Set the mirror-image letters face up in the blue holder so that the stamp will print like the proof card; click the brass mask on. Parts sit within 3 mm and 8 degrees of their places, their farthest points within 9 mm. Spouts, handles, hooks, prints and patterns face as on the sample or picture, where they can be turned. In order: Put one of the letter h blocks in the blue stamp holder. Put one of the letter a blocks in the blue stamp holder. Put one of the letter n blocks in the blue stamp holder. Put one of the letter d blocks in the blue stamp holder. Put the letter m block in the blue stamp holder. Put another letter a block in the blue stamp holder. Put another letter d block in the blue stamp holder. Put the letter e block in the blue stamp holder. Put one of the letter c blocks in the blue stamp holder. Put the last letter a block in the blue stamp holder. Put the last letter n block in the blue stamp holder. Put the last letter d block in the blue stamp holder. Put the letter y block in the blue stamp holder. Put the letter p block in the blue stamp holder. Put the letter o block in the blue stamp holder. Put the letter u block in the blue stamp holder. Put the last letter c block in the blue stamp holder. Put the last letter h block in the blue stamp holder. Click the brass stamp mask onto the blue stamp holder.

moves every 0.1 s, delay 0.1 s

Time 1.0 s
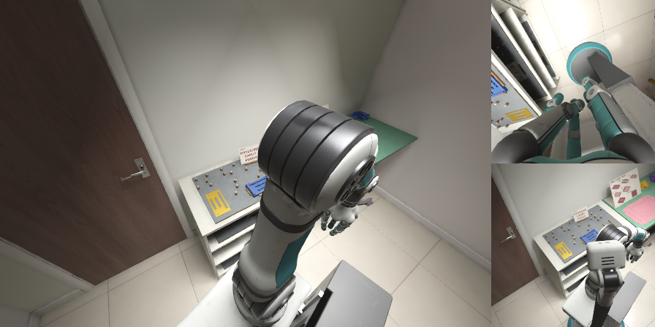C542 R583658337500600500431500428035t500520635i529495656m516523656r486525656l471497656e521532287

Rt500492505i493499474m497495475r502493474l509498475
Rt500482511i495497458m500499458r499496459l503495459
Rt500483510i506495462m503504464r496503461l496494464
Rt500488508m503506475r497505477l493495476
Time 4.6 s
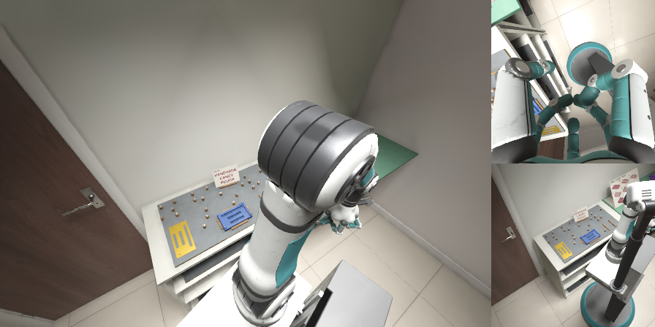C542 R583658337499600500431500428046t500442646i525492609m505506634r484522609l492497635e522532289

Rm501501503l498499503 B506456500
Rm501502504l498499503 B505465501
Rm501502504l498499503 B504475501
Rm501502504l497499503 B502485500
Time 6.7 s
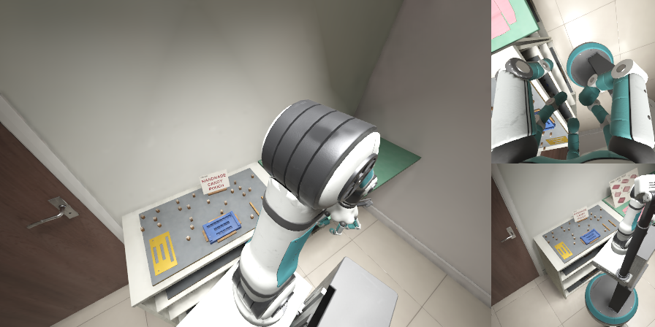C542 R583660337500600500431500428055t500439647i525492609m511515647r484522609l482494647e522532288

R499520500e499521499
R500520500e500521500
R500519500e499520499
R500517500e498520499
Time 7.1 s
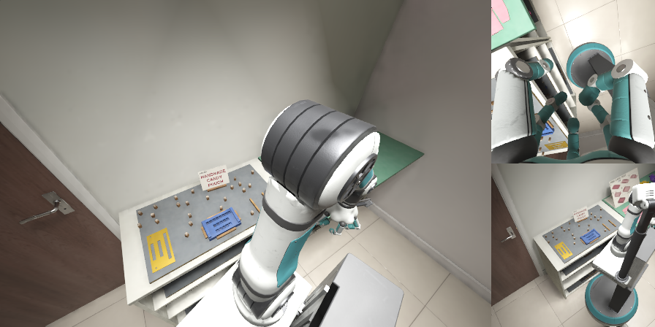C542 R583659337500600500431500428055t500439647i525492609m511515647r484522609l482494647e522533288

R499512500e496519497
R499506500e497511498
hold
hold
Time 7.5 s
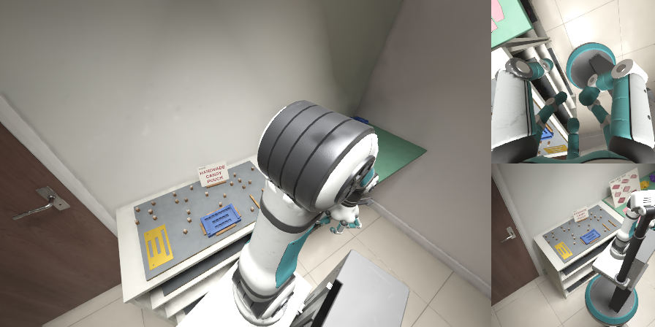C542 R583657337500600500431500428055t500439647i525492609m511515647r484522609l482494647e521532287

hold
hold
Rt500512500
Rt500514502
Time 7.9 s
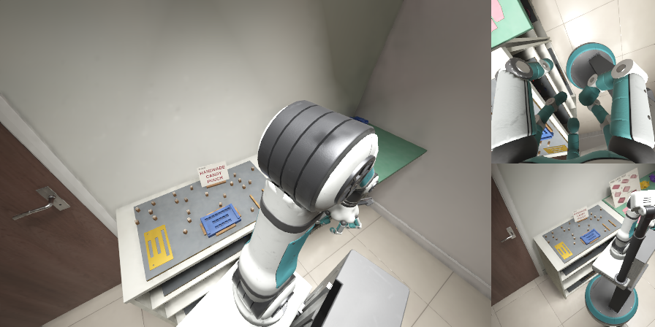C542 R583658337500600500431500428053t500441647i525492609m511515647r484522609l482494647e521532287

Rt500509504
Rt500513501
Rt500524494
Rt500527491
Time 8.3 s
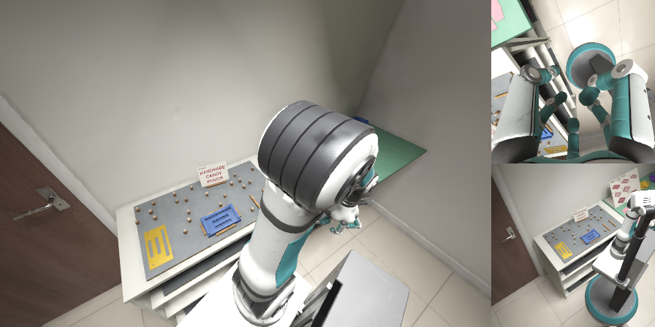C542 R583658337500600500431500428041t500460648i525492609m511515647r484522609l482494647e521532287

Rt500523492
Rt500518493
Rt500516493
Rt500515493
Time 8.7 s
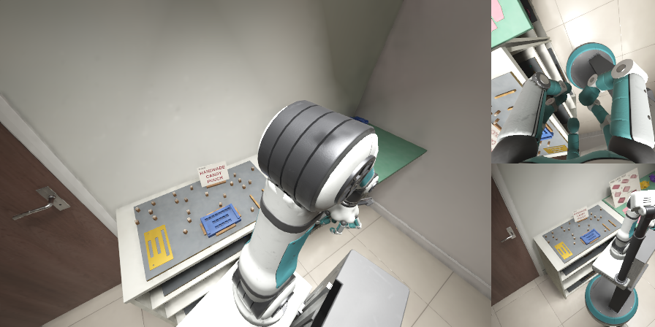C542 R583658337500600500431500428022t500488638i525492609m511515647r484522609l482494647e521532287

Rt500515492
Rt500514492
Rt500506502
Rt500510496
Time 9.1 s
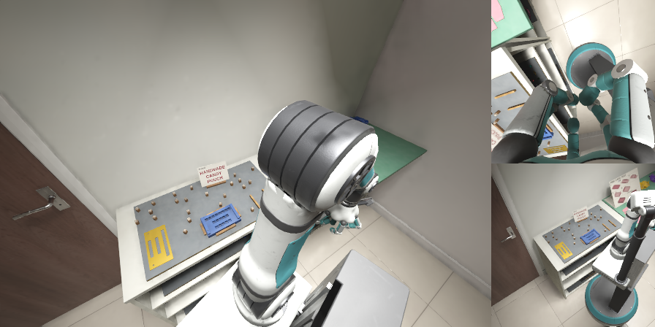C542 R583658337500600500431500428017t500504631i525492609m511515647r484522609l482494647e521532287

Rt500513489
Rt500516478
Rt500514479
Rt500512480
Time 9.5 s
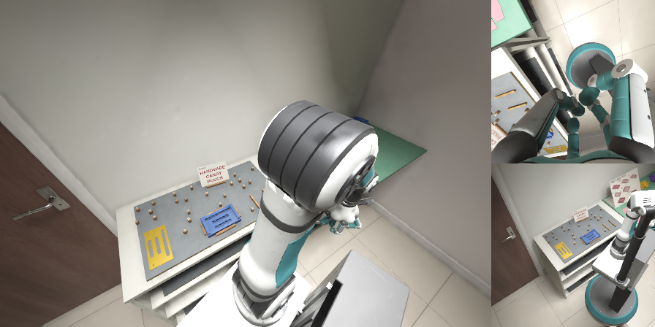C542 R583658337500600500431500428027t500520614i525492609m511515647r484522608l482494647e521532287

Rt500508486
hold
hold
hold
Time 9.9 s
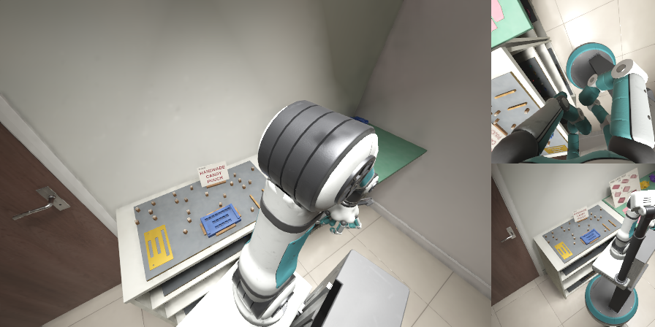C542 R583658337500600500431500428033t500528600i525492609m511515647r484522608l482494647e521532287

R490500506500496500500
R479501512500490500500
R465503519500483500500
R454504524500477500500
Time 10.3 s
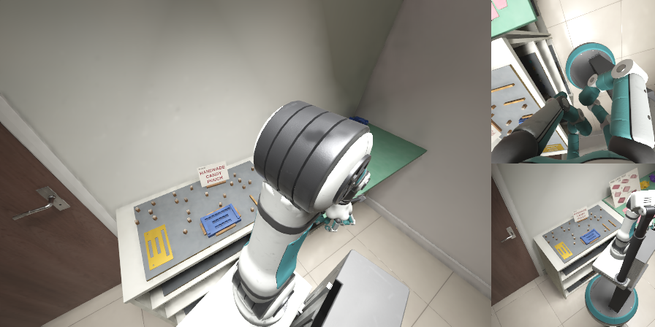C542 R575658341500600500442500419033t500528600i525492609m511515647r484522608l482494647e518531287

R447505528500473500500
R444506530501471500500
R442506529501470501500
R441506527500469501500
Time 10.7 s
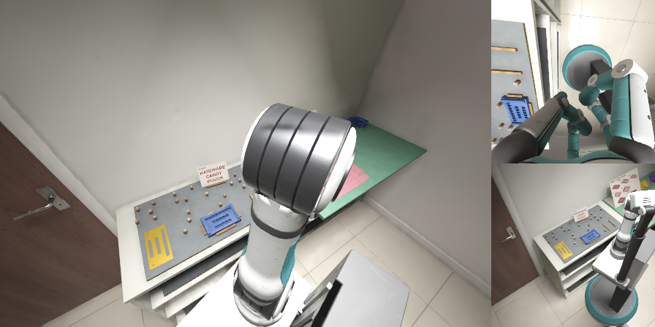C542 R552661353501600500479500402033t500528600i525492609m511515647r484522608l482494647e515531286

R440506524500470501500
R439506521501470501500
R438506518501470501500
R437506516500470501500
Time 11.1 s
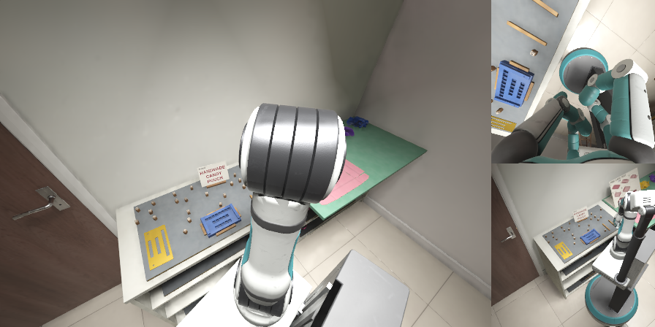C542 R529663361501600500518500402033t500528600i525492609m511515647r484522608l482494647e514531288

R437507514500470501500
R437507513500470502500
R436507510500470502500
R436506508500470501500
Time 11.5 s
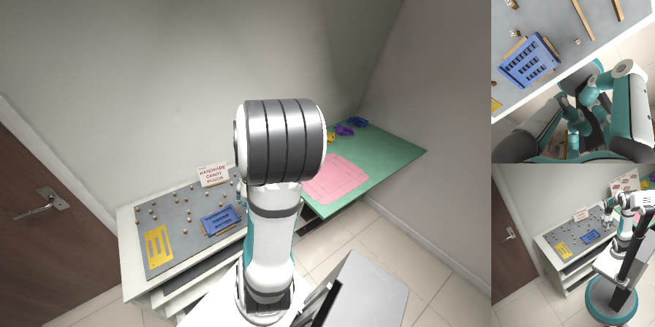C542 R499667367501600499563499422033t500528600i525492609m511515647r484522608l482494647e510532296

R436506507501470501500
R436507505500470502500
R436507503500470502500
R436506502500469501500
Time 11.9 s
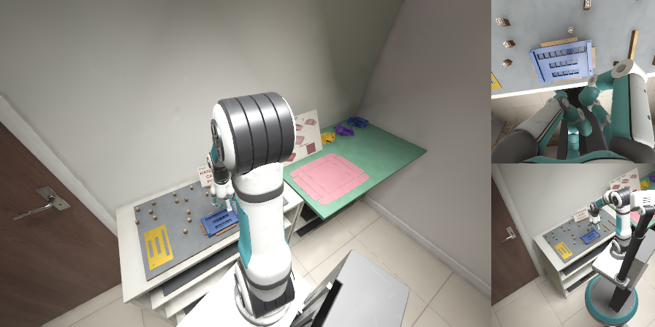C542 R472670369501600500590499457033t500528600i525492609m511515647r484522608l482494647e502535304

R436506500500469501500
R436507499500470501500
R436507499500470501500
R436506498500470501500
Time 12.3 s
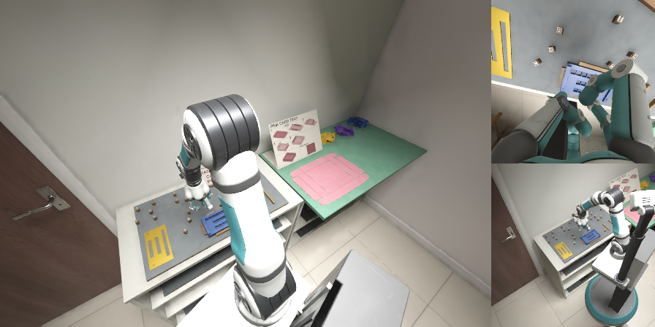C542 R445673369501600500600499500033t500528600i525492609m511515647r484522608l482494647e490540311

R436506497500470501500
R437507497500470501500
R437507497500470501500
R437507497500470501500
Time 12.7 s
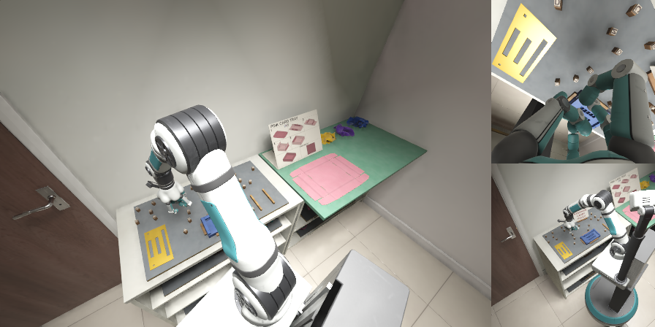C542 R417676367501600500590499543033t500528600i525492609m511515647r484522608l482494647e475548315

R437507497500470501500
R437508497500470501500
R438508497500470501500
R439509497500471501500
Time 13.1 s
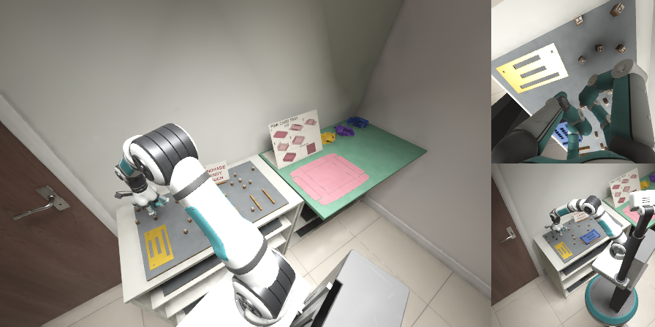C542 R390679366501600500563499578033t500528600i525492609m511515647r484522608l482494647e460560318

R443510497500474501500
R450512498500478501500
R467513499500486501500
R484514499500494501500
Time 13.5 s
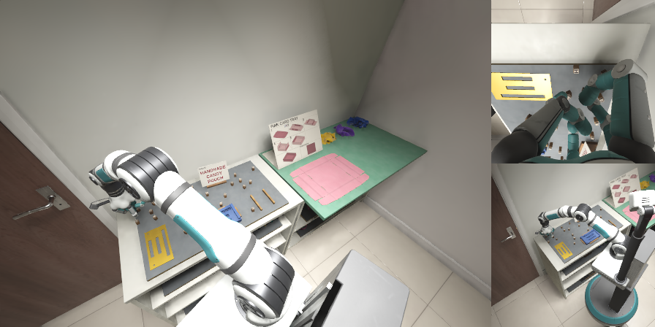C542 R370684365501600500536499593033t500528600i525492609m511515647r484522608l482494647e449572319

R496508500
R500502500500500501500
hold
R502499500
hold
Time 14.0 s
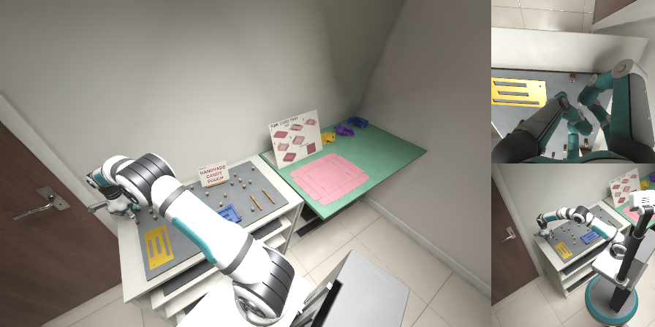C542 R368687365500600500534500594033t500528600i525492609m511515647r484522608l482494647e446577319

hold
hold
hold
hold
R503498500
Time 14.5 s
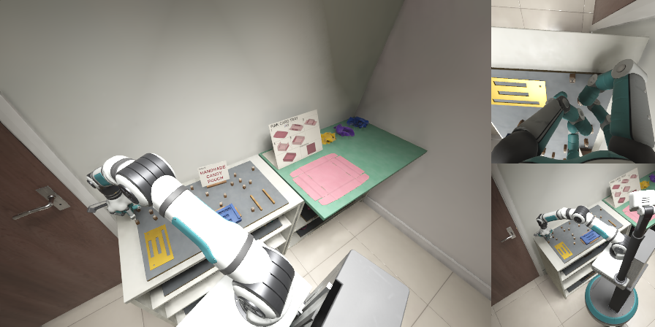C542 R368687365500600500534500594033t500528600i525492609m511515647r484522608l482494647e446577319

hold
R502498500
hold
hold
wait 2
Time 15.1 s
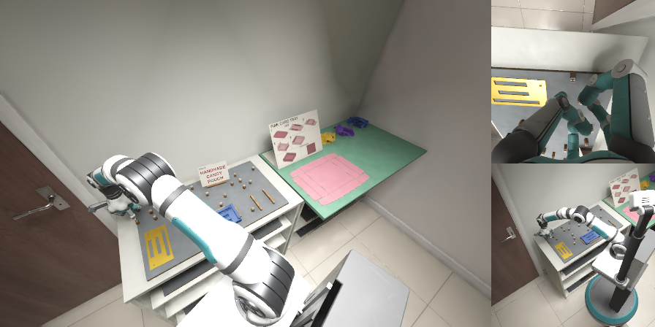C542 R368687365500600500534500594033t500528600i525492609m511515647r484522608l482494647e446577319

hold
R501508500
R501518499
R501526499
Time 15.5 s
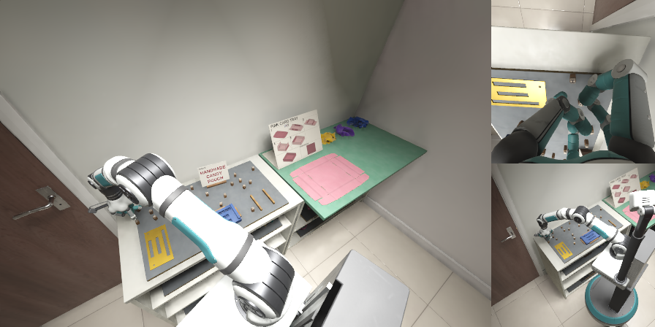C542 R368690365500600500534500594033t500528600i525492609m511515647r484522608l482494647e446577320

R500526500
R501521500
R501513499
R502506499
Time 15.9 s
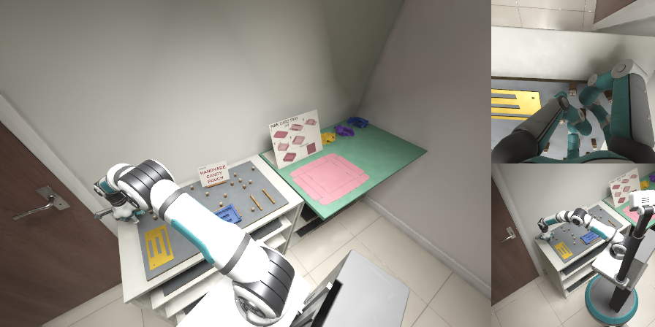C542 R368700364500600500534500594033t500528600i525492609m511515647r484522608l482494647e443584321

hold
hold
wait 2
Rm495493498l507503498
hold
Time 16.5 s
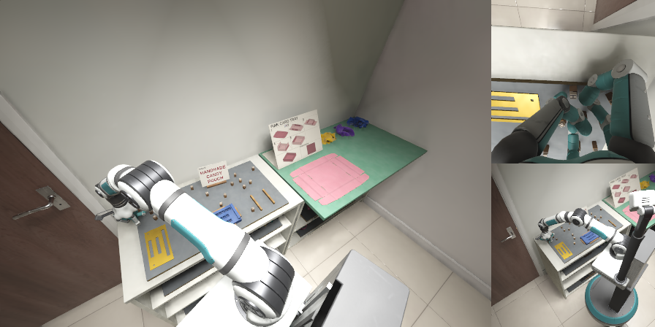C542 R368701364500600500534500594032t500528600i525492609m510514647r484522608l483494646e443584321

Rm495493497l508503498
Rm494492496l508502498
Rm494492495l508502497
Rl509503496
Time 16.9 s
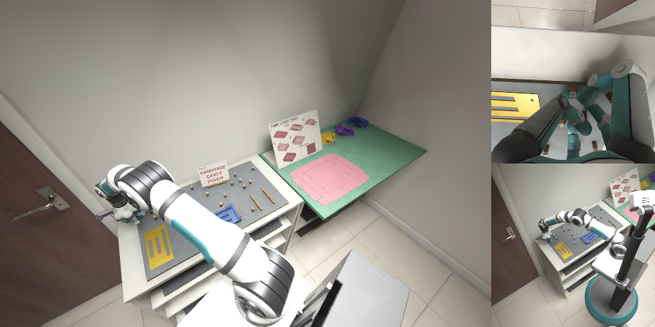C542 R368701364500600500534500594028t500528600i525492609m507509646r484522608l488495646e443584321

R501499500l509504496
Rl508505496
Rm493495496
hold
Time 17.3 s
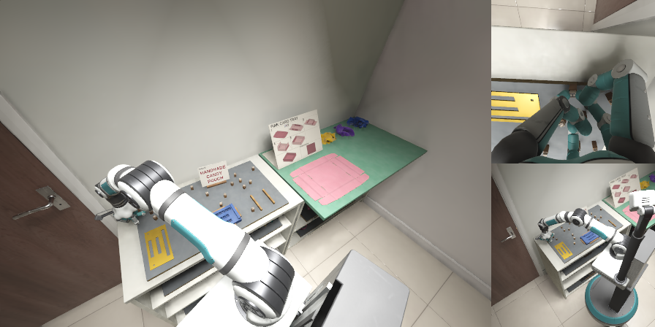C542 R368701364500600500534500594028t500528600i525492609m508507646r484522608l489495647e443584321

hold
R501489500
R503477501500501500500
R514467502
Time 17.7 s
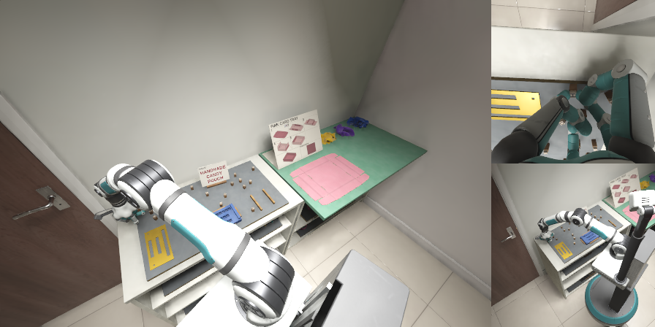C542 R368697364500600500534500594028t500528600i525492609m508508646r484522608l489495647e444582320

R529465505499501500500
R545474508499501500500
R557487510
R562496510500501499500
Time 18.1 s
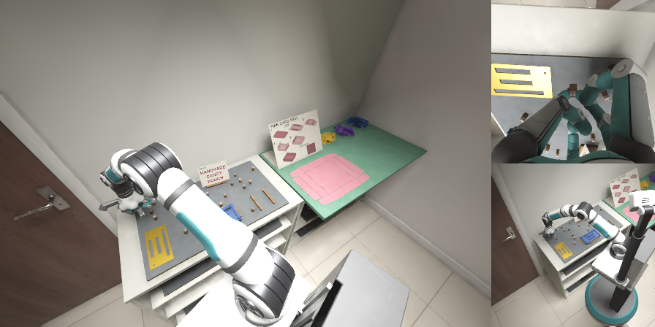C542 R385687367500600499535500594028t500528600i525492609m508508646r484522608l489495647e455566320

R563499510499502499500
R563499510
R563499511500501499500
R563499511500501499500
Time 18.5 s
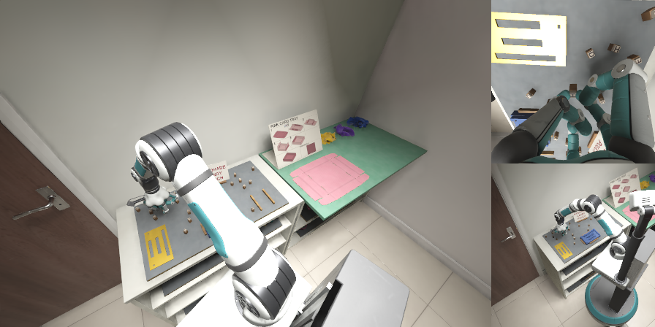C542 R411686372501600499537501593028t500528600i525492609m508508646r484522608l489495647e468556321

R563499510
R563499510500502499500
R563499510
R563500511499501499500
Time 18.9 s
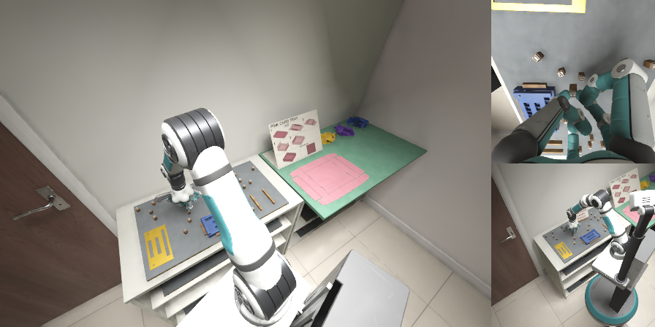C542 R438686376501600499539501592028t500528600i525492609m508508646r484522608l489495647e480549322

R563500511499501499500
R563499510
R562499509500501499500
R557501509500502498500
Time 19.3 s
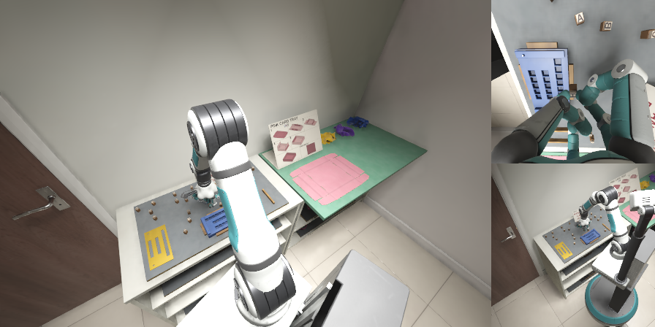C542 R461686380501600498540502592028t500528600i525492609m508508646r484522608l489495647e489546323

R550503508
R534506506
R519508503
R508506500
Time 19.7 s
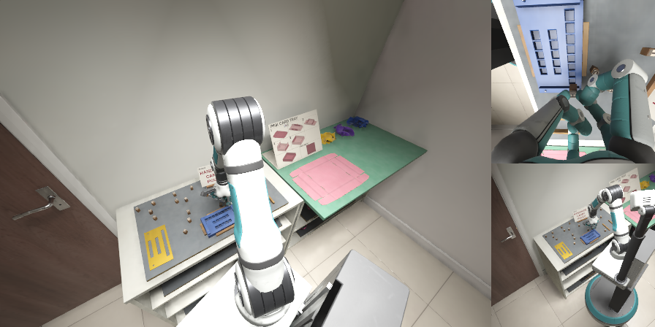C542 R479689384502600497542501591028t500528600i525492609m508508646r484522608l489495647e497546326

R503502499
hold
hold
hold
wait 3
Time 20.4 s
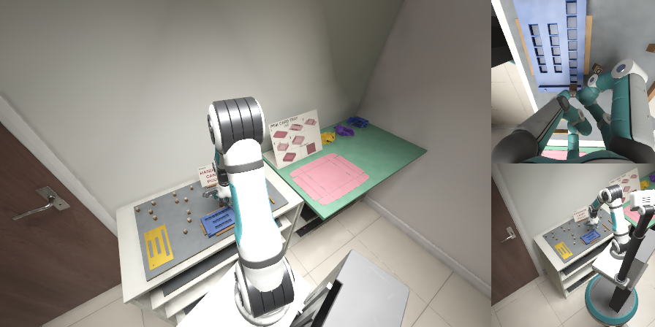C542 R480690383503600497542501591028t500528600i525492609m508508646r484522608l489495647e497546327

hold
R500499499
hold
hold
hold
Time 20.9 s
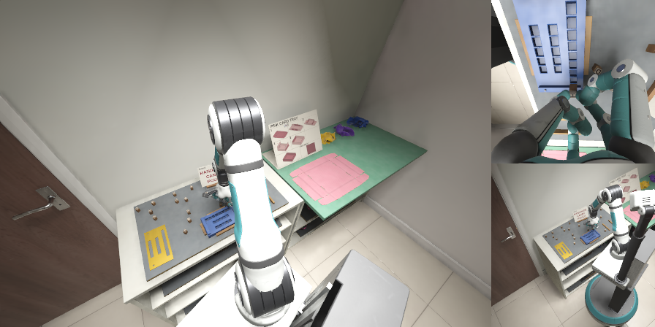C542 R480690383503600497542501591028t500528600i525492609m508508646r484522608l489495647e497546327

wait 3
R501506499
R501512499499500501500
R501514499
R501511499
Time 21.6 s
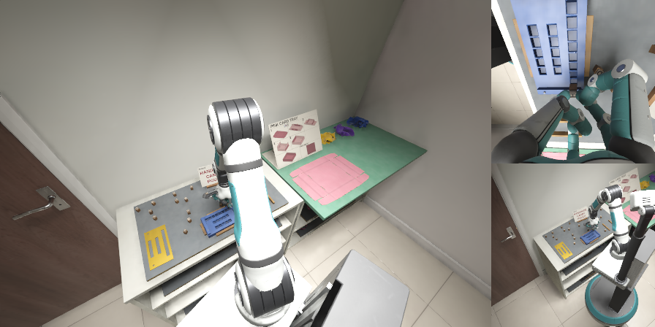C542 R480692383502600497542502591028t500528600i525492609m508508646r484522608l489495647e497547329

R501508499
R501507499
R501506500
R501506500
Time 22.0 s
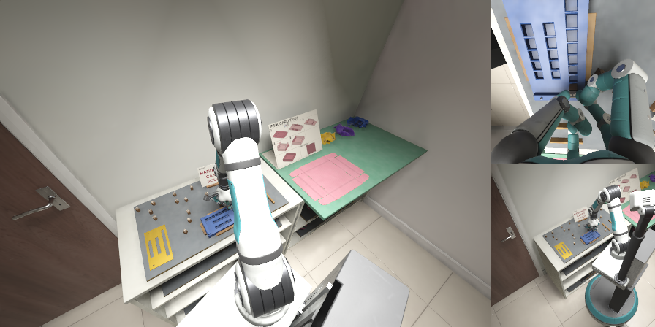C542 R480697383502600497542502591028t500528600i525492609m508508646r484522608l489495647e496550332

hold
R500501499
hold
hold
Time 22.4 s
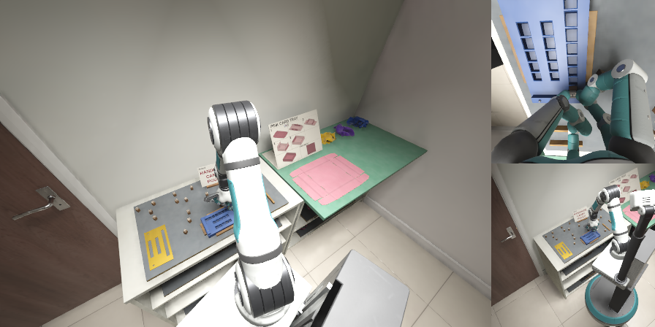C542 R480698383502600497542502591028t500528600i525492609m508508646r484522608l489495647e496550333

hold
Rm504505500l494498500
hold
hold
Rm504506500l494498500
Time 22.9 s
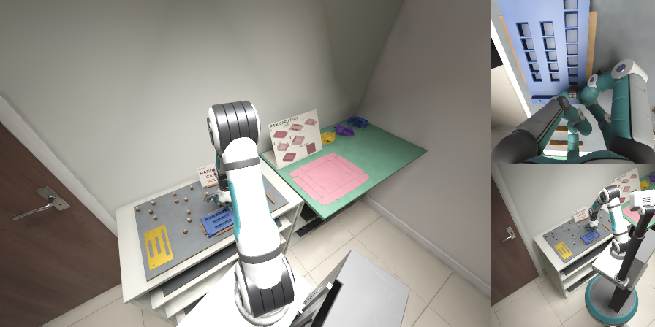C542 R480699383502600496542502591030t500528600i525492609m510510645r484522608l486494646e496550333

Rm501503501l497500500
Rm500502501l499501500
Rm499500501
hold
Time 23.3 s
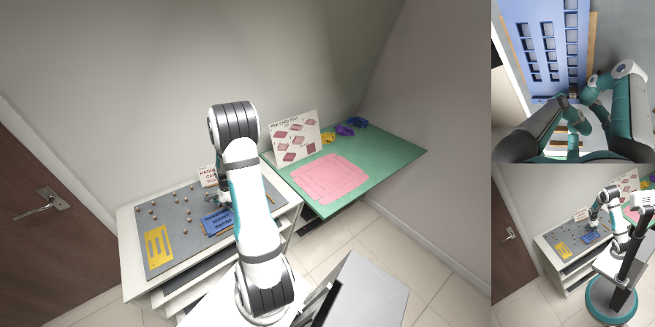C542 R480699383502600496542502591034t500528600i525492609m512515647r484522608l482494646e496550333

Rm499500500
Rm499500500
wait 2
R500489499500498500500
R498478498500494500500
R486475494500481501500
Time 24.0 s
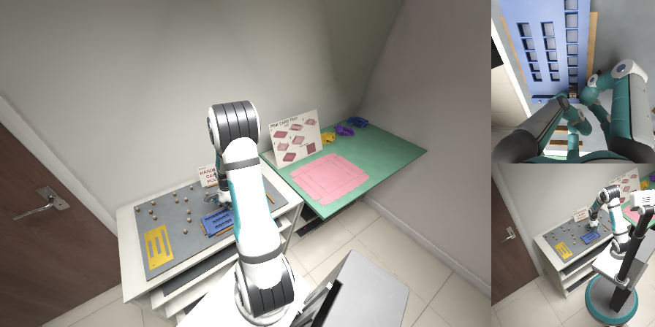C542 R480697383502600497541502591033t500528600i525492609m511515647r484522608l482494646e496550332

R473480490500467502500
R462488486500457502500
R457494484500454501500
R455498484500453501500
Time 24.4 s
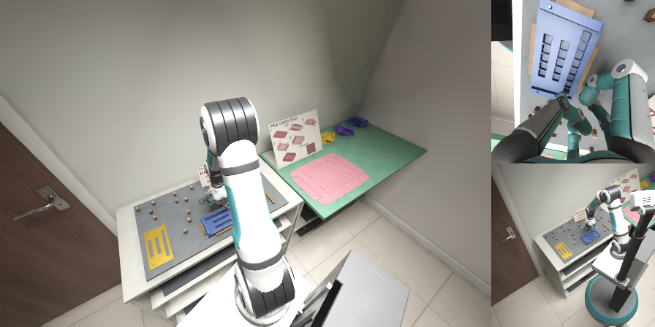C542 R467689379502600498490502599033t500528600i525492609m511515647r484522608l482494646e491545324

R455499484500452502500
R455500483500452502500
R455500484500453502500
R457506484500454501500
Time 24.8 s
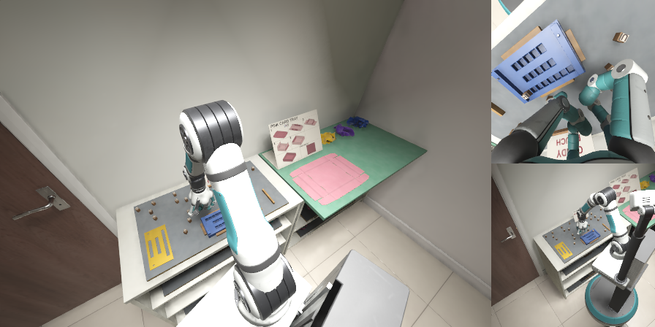C542 R447689372501600499428501569033t500528600i525492609m511515647r484522608l482494646e483547321

R462513486500456501500
R475520491500463501500
R488524496500473501500
R497521498500486501500
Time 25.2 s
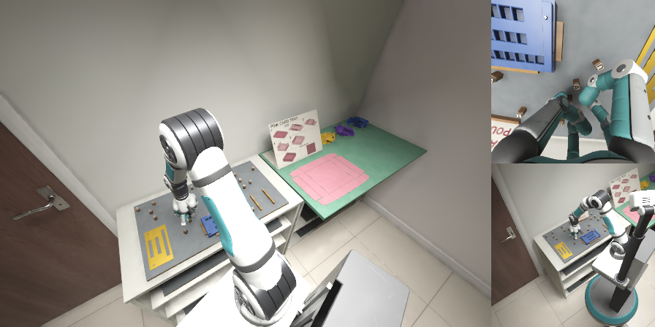C542 R434694367501600500402501522033t500528600i525492609m511515647r484522608l482494646e476551322

R500514499500495501500
R501507500
hold
hold
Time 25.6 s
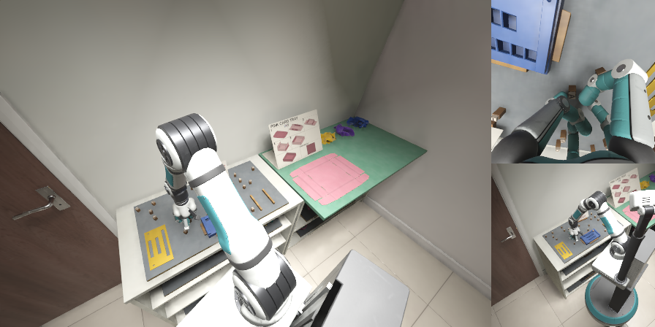C542 R433701367500600499400501509033t500528600i525492609m511515647r484522608l482494646e472555324

hold
hold
Rm495494498l507502499
hold
Rm495493498l507503498
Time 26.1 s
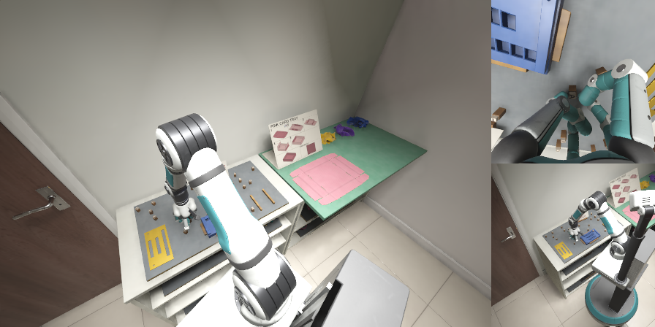C542 R433701367500600499400500509030t500528600i525492609m508511646r484522608l486495646e472555325

Rm495493497l509503497
Rm495493497l509504496
Rm494492496
hold
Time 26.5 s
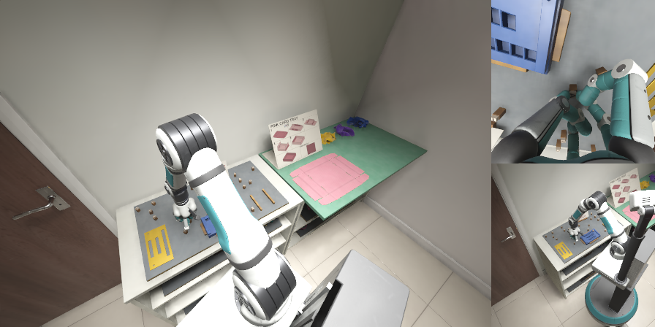C542 R433701367500600500400500509028t500528600i525492609m508508646r484522608l489495646e472555325

Rm493494495
hold
hold
hold
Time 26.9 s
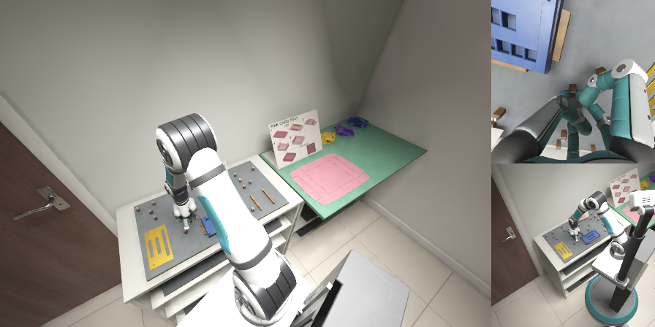C542 R433701367500600500400500509028t500528600i525492609m508508646r484522608l489495646e472554325

R501489500500505500500
R503478500500511500500
R509470502500524500500
R518469505500537500500
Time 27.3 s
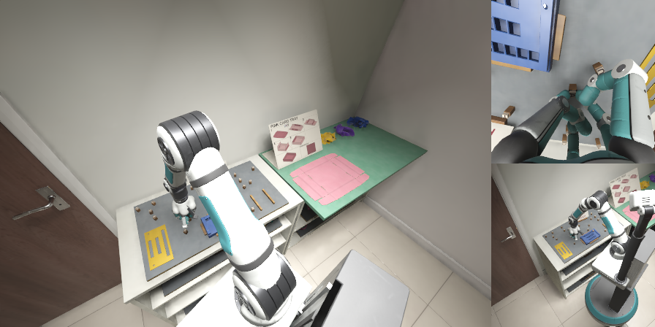C542 R434693367500600500404500527028t500528600i525492609m508508646r484522608l489495646e476550321

R531476510500546500500
R541485513500549499500
R546494514500550499500
R546498515501550499500
